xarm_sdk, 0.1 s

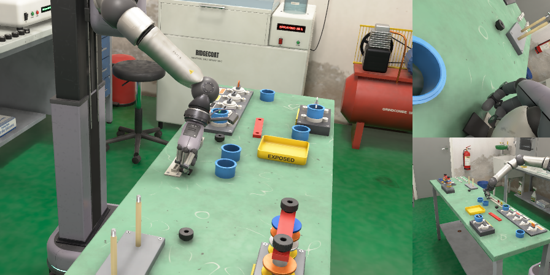R 401 -566 8, -9 1 -100, -11 -99 0, 23, tips 14 15 91, 14 64 92, 5 36 63, -8 34 56. Base. Camera 579 -1645 576, -12 91 -40, 99 16 6
arm.set_servo_cartesian([401.4, -566.1, 7.6, -179.9, 5.2, -6.2])
arm.set_gripper_position(244)
arm.move_thumb(13.5, 14.6, 90.8)
arm.move_index(13.7, 64.1, 91.6)
arm.move_middle(5.0, 36.5, 62.5)
arm.move_ring(-8.4, 33.9, 55.6)
base.move(0.0, 0.0, 0.0)

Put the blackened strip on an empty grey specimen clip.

arm.set_servo_cartesian([401.3, -566.2, -4.4, -179.9, 5.1, -6.2])
arm.set_gripper_position(246)
arm.move_thumb(13.6, 14.5, 90.9)
arm.move_index(13.7, 64.2, 91.7)
arm.move_middle(5.0, 36.3, 61.8)
arm.move_ring(-8.4, 33.9, 54.9)
